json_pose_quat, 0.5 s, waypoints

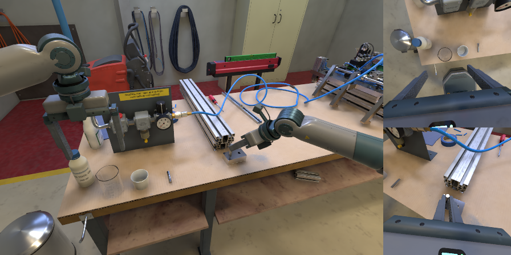R 663 -352 78, 56 32 -77, 36 -93 -12, 11. L 601 123 230, 0 0 -100, 0 -100 0, 128. Camera 139 -25 586, 79 -22 -57, -27 -96 0
{"right": {"position": [0.663, -0.352, 0.078], "rotation": [0.119, -0.927, -0.152, -0.321], "gripper": 0.011}, "left": {"position": [0.601, 0.123, 0.230], "rotation": [0.001, -1.000, 0.000, 0.001], "gripper": 0.128}}

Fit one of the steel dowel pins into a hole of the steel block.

{"right": {"position": [0.661, -0.351, 0.072], "rotation": [0.096, -0.919, -0.163, -0.347], "gripper": 0.000}}
